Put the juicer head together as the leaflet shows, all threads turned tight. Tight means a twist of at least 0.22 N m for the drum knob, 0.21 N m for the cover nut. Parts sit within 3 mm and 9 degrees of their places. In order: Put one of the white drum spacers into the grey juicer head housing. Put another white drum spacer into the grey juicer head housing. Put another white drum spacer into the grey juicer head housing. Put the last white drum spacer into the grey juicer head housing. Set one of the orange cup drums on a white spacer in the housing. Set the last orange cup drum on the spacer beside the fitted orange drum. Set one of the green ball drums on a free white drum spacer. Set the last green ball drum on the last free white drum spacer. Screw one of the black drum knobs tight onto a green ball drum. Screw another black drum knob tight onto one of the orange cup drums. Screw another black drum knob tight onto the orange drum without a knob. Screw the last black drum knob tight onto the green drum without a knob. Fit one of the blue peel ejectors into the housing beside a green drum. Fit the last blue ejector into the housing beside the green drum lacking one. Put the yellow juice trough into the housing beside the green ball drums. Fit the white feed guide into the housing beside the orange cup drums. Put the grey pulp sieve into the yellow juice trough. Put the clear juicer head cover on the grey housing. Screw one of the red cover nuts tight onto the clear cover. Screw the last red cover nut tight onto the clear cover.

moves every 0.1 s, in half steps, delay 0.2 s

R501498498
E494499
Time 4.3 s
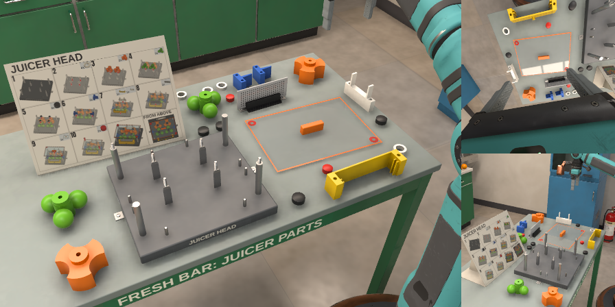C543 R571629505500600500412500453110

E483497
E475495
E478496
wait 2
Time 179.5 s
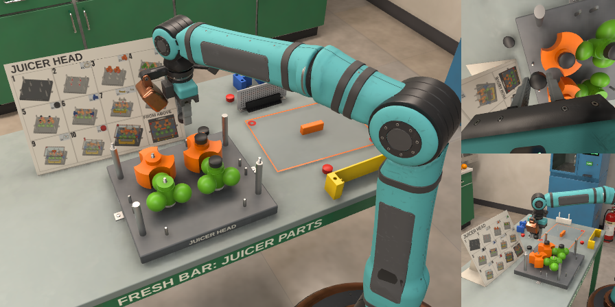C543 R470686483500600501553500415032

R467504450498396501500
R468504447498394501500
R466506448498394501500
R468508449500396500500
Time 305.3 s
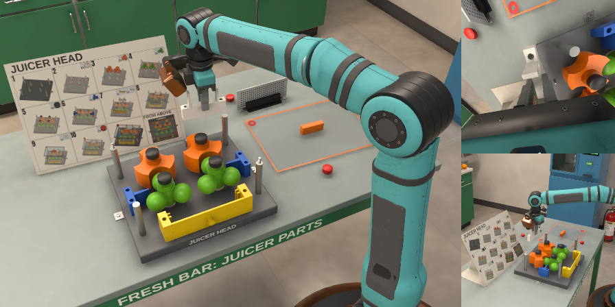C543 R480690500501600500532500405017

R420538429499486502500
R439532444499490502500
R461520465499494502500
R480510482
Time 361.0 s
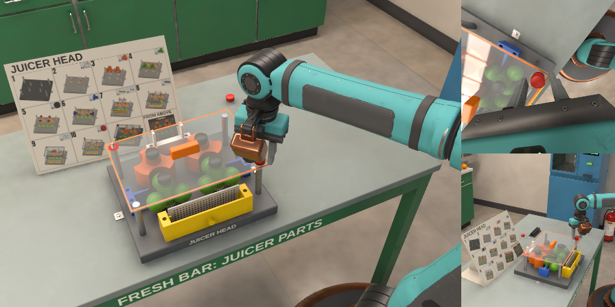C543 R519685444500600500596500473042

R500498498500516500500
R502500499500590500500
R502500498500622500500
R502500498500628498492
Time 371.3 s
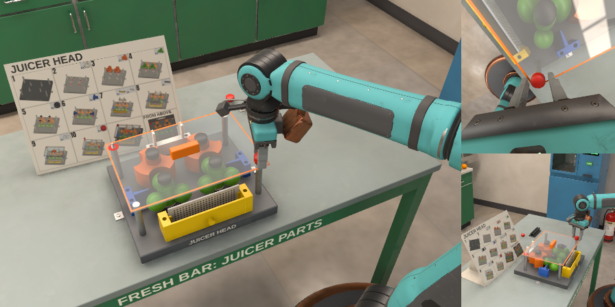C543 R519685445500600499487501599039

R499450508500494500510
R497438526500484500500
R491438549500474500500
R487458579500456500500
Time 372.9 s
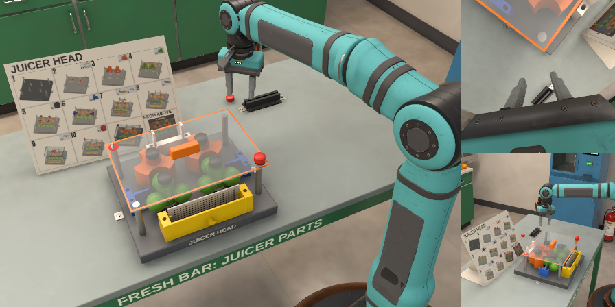C543 R507684508500600499402500522049

R480580618502434502500
R480578615502436500500
R481574608502440500500
R483562591500450500500
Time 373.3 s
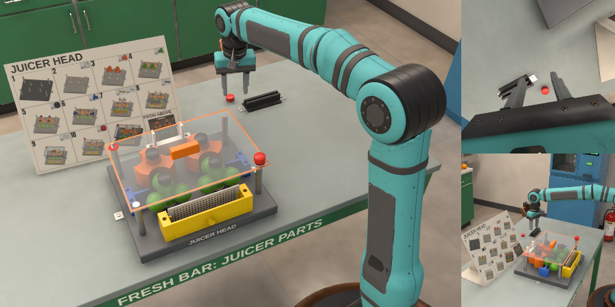C543 R503698530500600500402500479049

R487548571500460500500
R493530544502474501500
R497514524502486501500
hold
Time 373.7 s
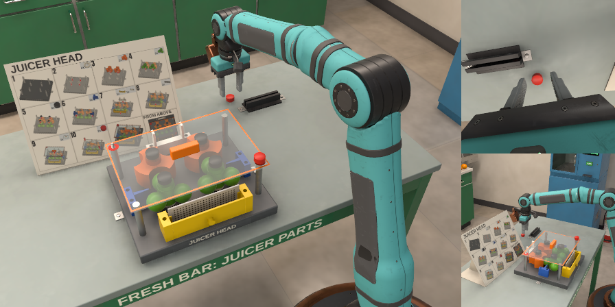C543 R500711548500600499415500448049

hold
R500500500
hold
hold
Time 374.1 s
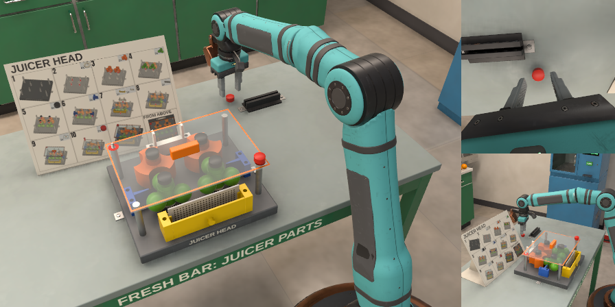C543 R499713551500600500418500443049

hold
R501508496500498500500
R502520494
R501528496
R501528498
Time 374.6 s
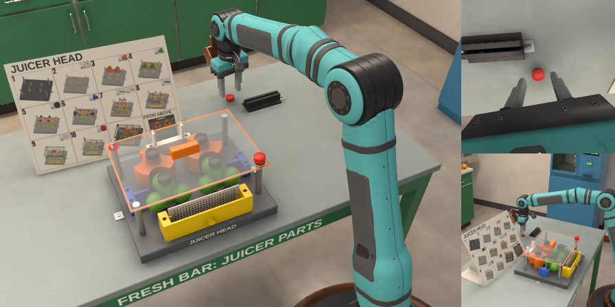C543 R499713551500600500418500443049

R501520498
R501512498502498501462
hold
hold
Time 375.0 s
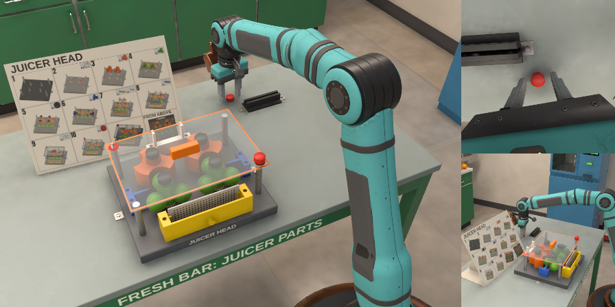C543 R499719551500600500418500442049

hold
hold
R501494498
R500486497500498500500
R494466491500492500500
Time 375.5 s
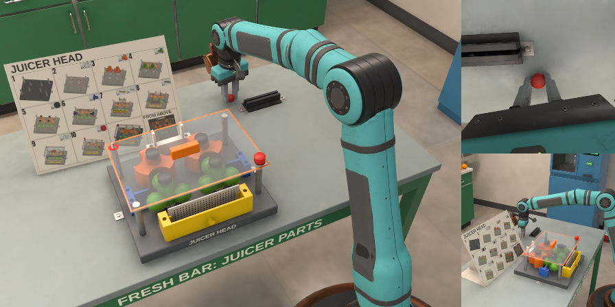C543 R499719551500600500419500441026

R490444483500486500500
R483414472500476500500
R478392467500468500500
R473374461500460500500
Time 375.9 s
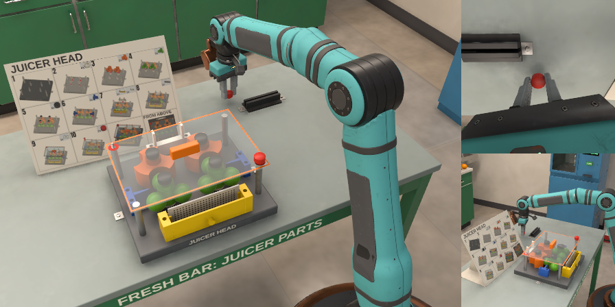C543 R498713549500600500423500437026

R469370457500456500500
R468368456500456500500
R466370453499454498500
R462382448499448498500
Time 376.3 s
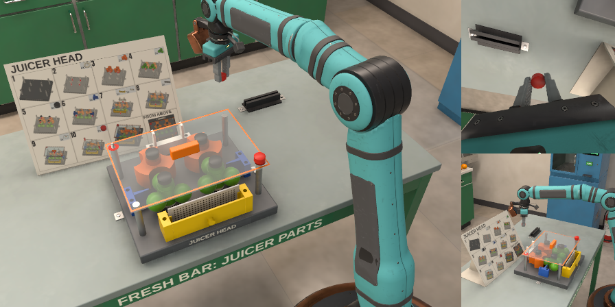C543 R493691542500600501441500419026

R457400442498440501500
R449426429498428501500
R443452418498418501500
R436480410500410500500
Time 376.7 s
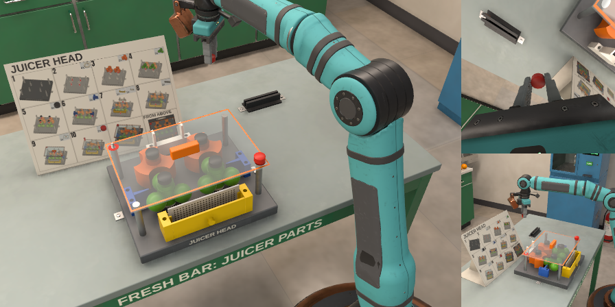C543 R485670533500600500472500404026

R431498404500404500500
R429512402500400500500
R429516401498400500500
R431520402497400501500
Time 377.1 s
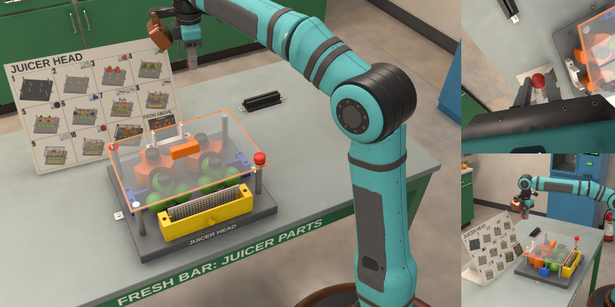C543 R473667516500600501529501404026

R430520403499400502500
R430520403499400502500
R430520402500400500500
R430520403500400500500
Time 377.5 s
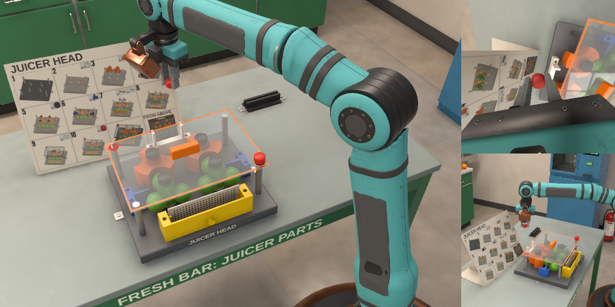C543 R460671499500600501580500440026

R430520401498400501500
R431518402498400500500
R430518401498400500500
R431518404500402500500
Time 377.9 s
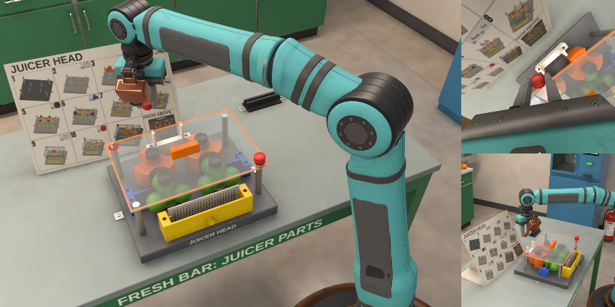C543 R447675481500600501600500500026

R435518410500408500500
R447514424500422500500
R462510440497438501500
R477504462499460502500
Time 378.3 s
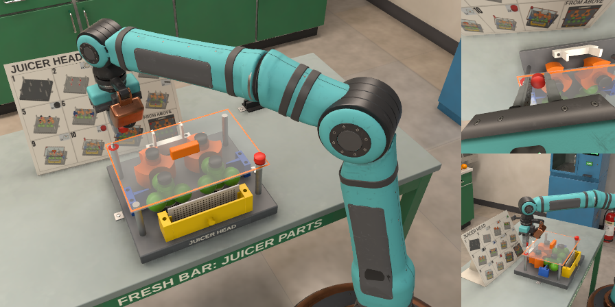C543 R434679464500600501582499557026

R488502481499480501500
R496498493500492500500
R500498497
hold
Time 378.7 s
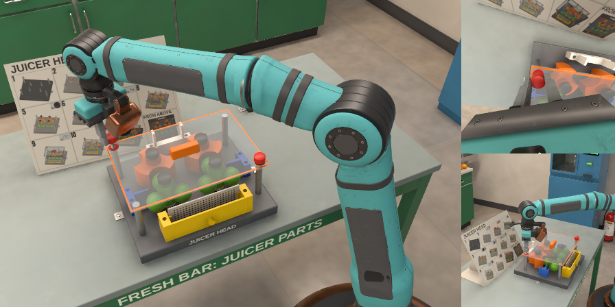C543 R429681457500600500566500575026

hold
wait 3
R506496500
hold
hold
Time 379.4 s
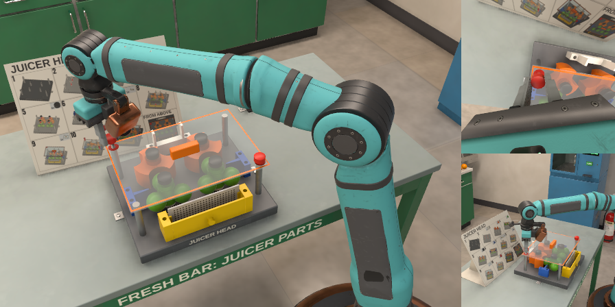C543 R429681457500600500566500575026

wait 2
R503498500
R501500502
R501504502
R503506500
R502508499
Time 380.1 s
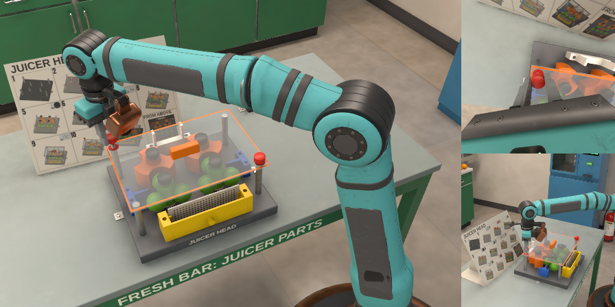C543 R429681457500600500566500575026

R503508497500500503500
R502508499
R503506500500508500500
R503502500500546500500
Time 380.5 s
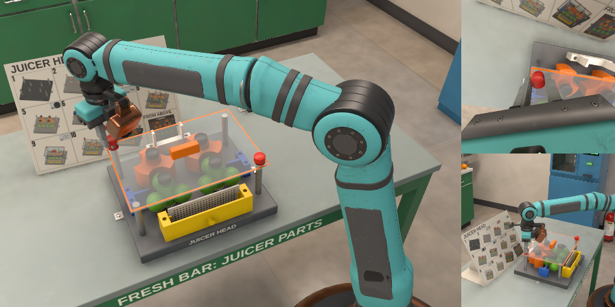C543 R429683457500600500566500575026

R503498500500588500500
R504498501500618500500
R504498501500628500500
R504498500499630502500
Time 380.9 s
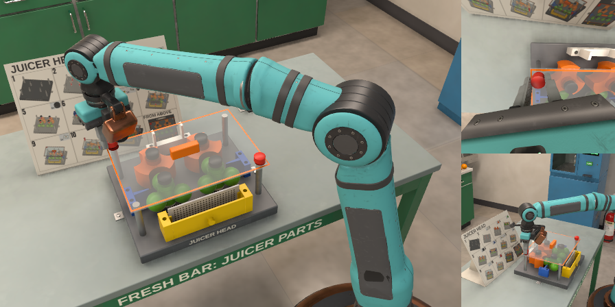C543 R429684457500600500582500557026

R506498501500630502500
R506498500500630500500
R506498501500630500500
R506498499500630500500
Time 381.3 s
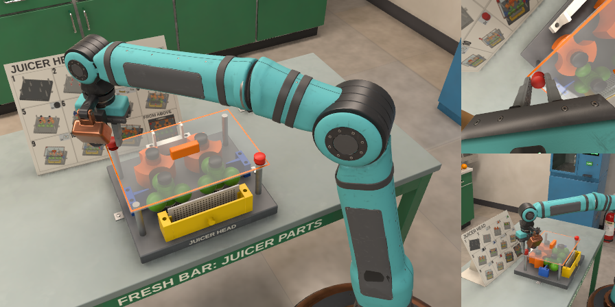C543 R429684457500600500598500480026

R504498499500630500500
R506498500500630500500
R505498499499630502500
R506498500499630502500
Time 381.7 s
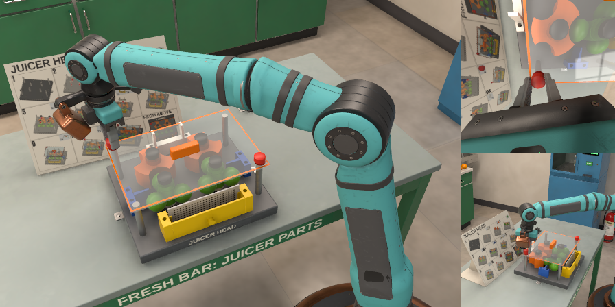C543 R429684457500600500552500414026

R506498499500630500500
R506498500500628500500
R506498498500628500500
R505498497499630498500
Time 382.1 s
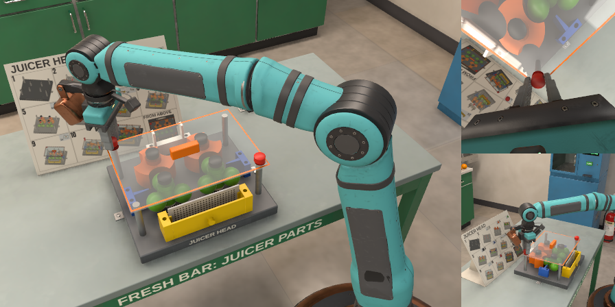C543 R429684457499600500473500404026

R506498498499630498500
R504498498498630499500
R505498498500630500500
R504498499500630500500
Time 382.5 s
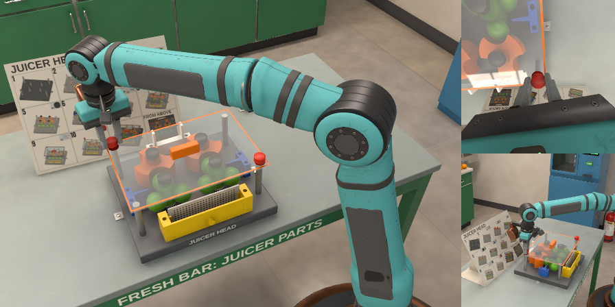C543 R429684457500600500411500454026

R504498498498630500500
R504498499498630500500
R504498499498630501500
R504498500500630500500
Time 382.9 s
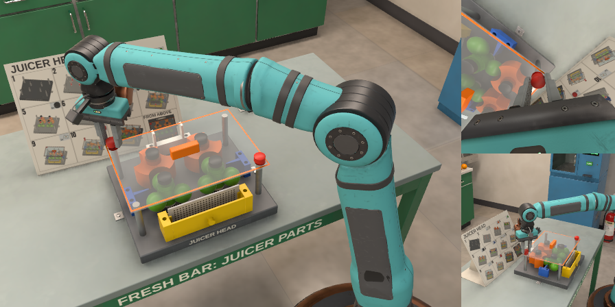C543 R429684457500600500406500533026

R504498499500630500500
R503498500500628500500
R504498500500596500500
R504498499500552500500
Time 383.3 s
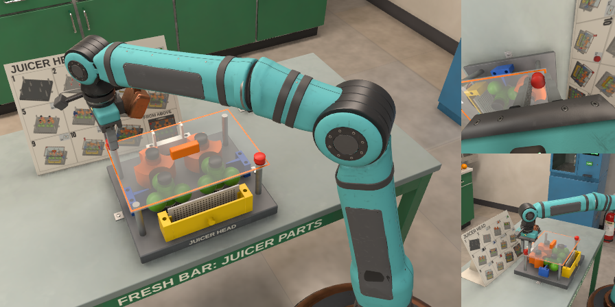C543 R429684457500600500460500592026

hold
hold
R504498500500500500500
R504498500500498500517
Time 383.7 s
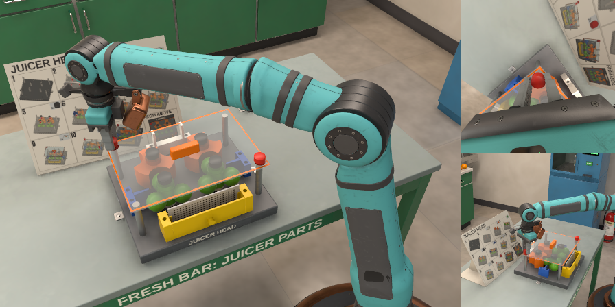C543 R429684457500600500502500600026

R504496500500468500500
R504496500500424500500
R504496500500388500500
R504496499502372500500
R504496499502368501500
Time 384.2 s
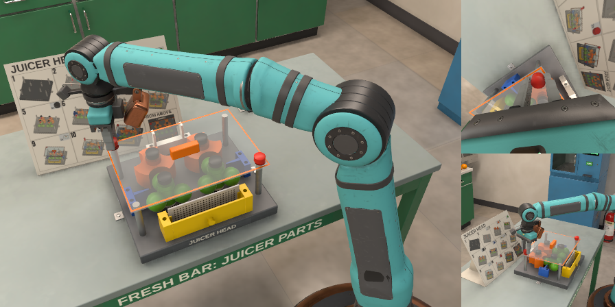C543 R429684457500600500484500599026

R504496500502368501500
R503496500500370500500
R502496499500372500500
R502496499500372500500
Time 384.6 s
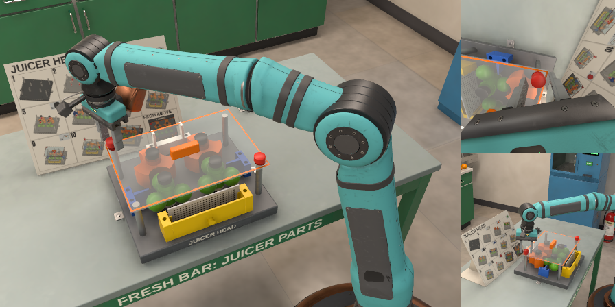C543 R429684457500600500417500556043

R504496497502372500500
R504498498502372500500
R502498498500370500500
R503498499499370502500
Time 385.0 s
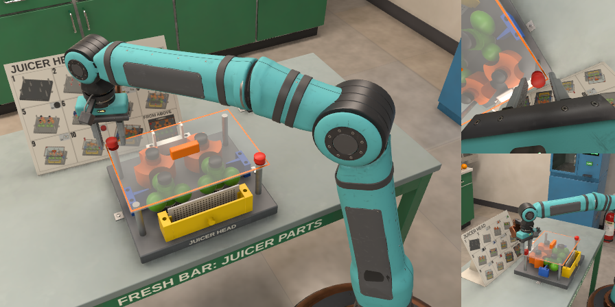C543 R429684458500600500402500479043

R503496500499372502500
R504496499501372501500
R503496501500372500500
R502498499500372500500
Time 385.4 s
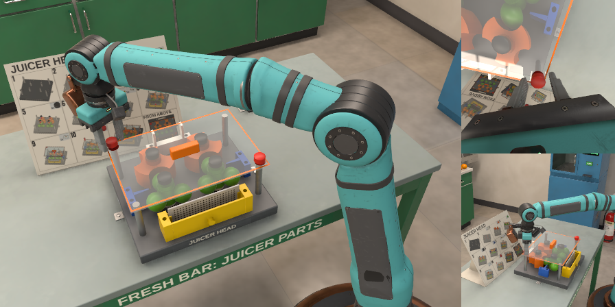C543 R429684457500600500449500414043

R502496500500372500500
R502496498500372500500
R502496499500370500500
R503498499500370500500
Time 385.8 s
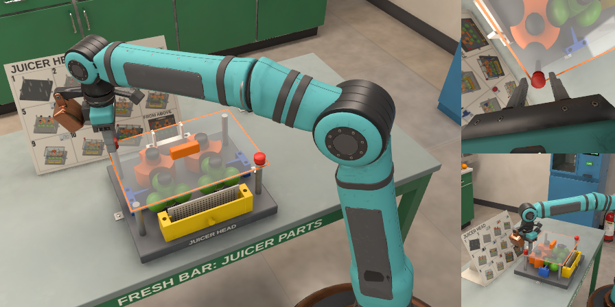C543 R429684457500600500527500404043

R503498500500372500500
R503496500500372500500
R502496499500372500500
R502496499500372500500
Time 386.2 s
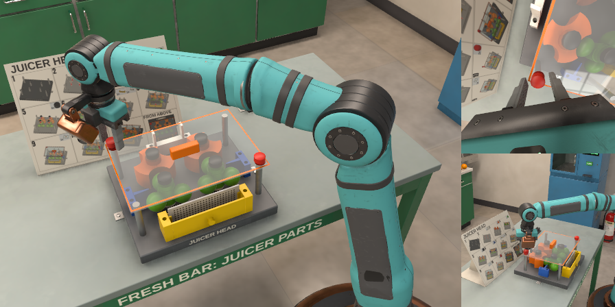C543 R429684457500600500589500454043

R504498500500372500500
R504498499500404500476
R503498499500488500500
R503496499500570500500
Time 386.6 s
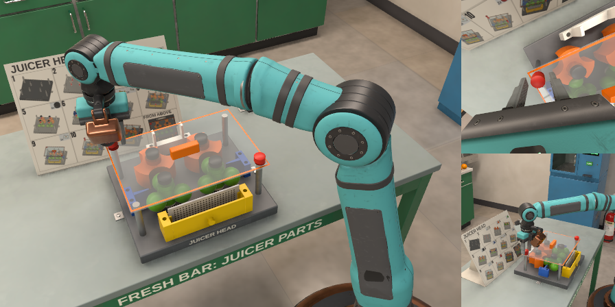C543 R429684457500600500595500533043

R503496499500616500500
R504496501500628500500
R504496501500630500492
R504496500500630500500
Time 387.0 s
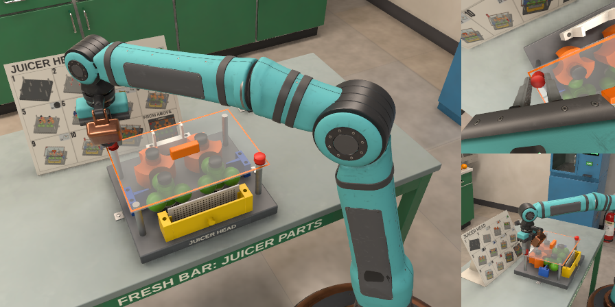C543 R429684457500600500599500515026

R504496501500630500500
R504496500500630500500
R504496499500630500500
R506496500500630500500
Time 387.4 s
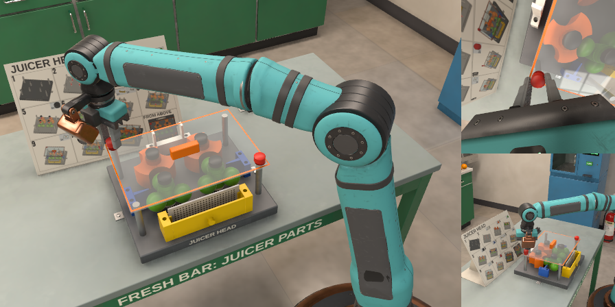C543 R429684457500600500579500438026

R504496500500630500500
R504496499500630500500
R506496501500630500500
R506496499500630500500
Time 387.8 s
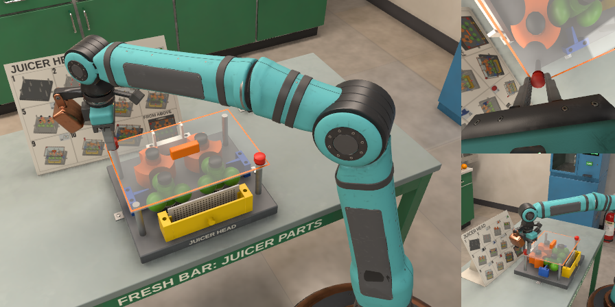C543 R429684457500600500509500400026

R506496498498630501500
R504496500498630501500
R504496499499630501500
R504496498500630500500
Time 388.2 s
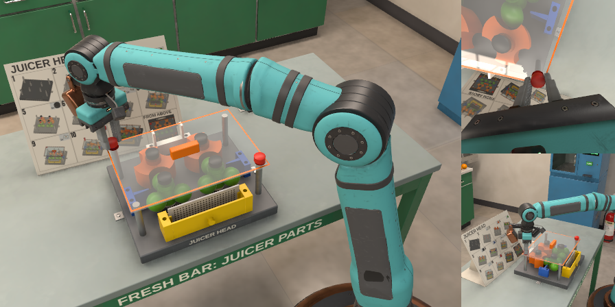C543 R429684457500600500433500426026

R505496498500630500500
R504496499500630500500
R504496498498628500500
R504496499498628500500
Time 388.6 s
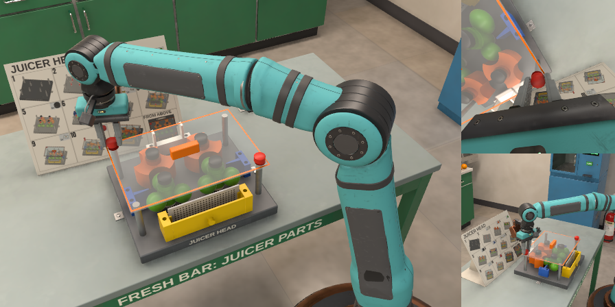C543 R429684458500600500400500498026

R504496499500630500500
R503496498500630500500
R504496499500630500500
R503496499500624500500
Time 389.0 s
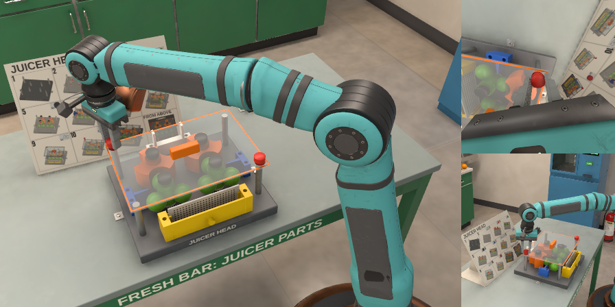C543 R429684457500600500430500571026

R503496499500588500500
hold
hold
hold
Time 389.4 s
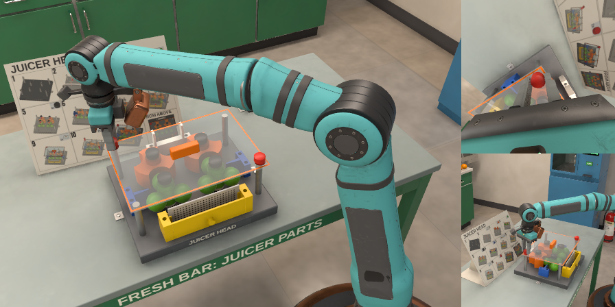C543 R429684457500600500497500600026

hold
R502496500500456500516
R502496500500410500500
R502496500500378500500
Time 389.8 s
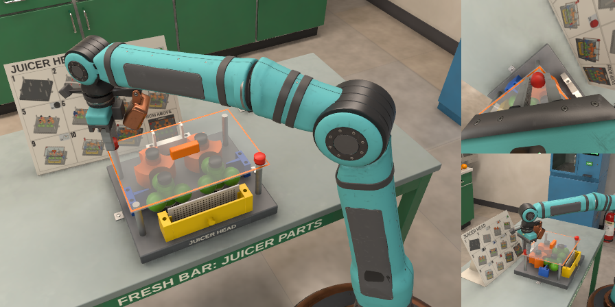C543 R429684457500600500501500600026

R502498498500372500500
R503498499500372500500
R504498498500372500500
R504496499501372501500
